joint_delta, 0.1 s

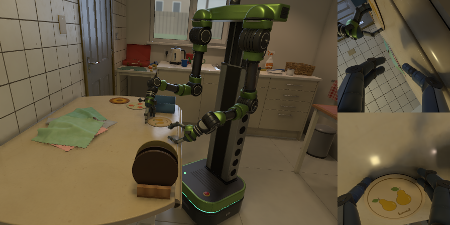R joints 1 -5 112 26 -78 138, 475 -182 791, -1 -1 -100, -74 -67 1, 100, tips 0 -59 145, 12 58 146, -12 59 146. L joints 9 -17 108 31 -57 -93, 490 109 820, 52 -82 -22, 34 44 -83, 36, tips 0 27 146, 12 -26 147, -12 -26 146. Torso joints 587. Base. Camera 1073 967 1342, -51 -78 -36, -85 52 6

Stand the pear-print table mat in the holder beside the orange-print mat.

R471507492491508517501t500499501i500500500m500500500 L482427515554543561501t500501500i500500500m500500500 B500500500
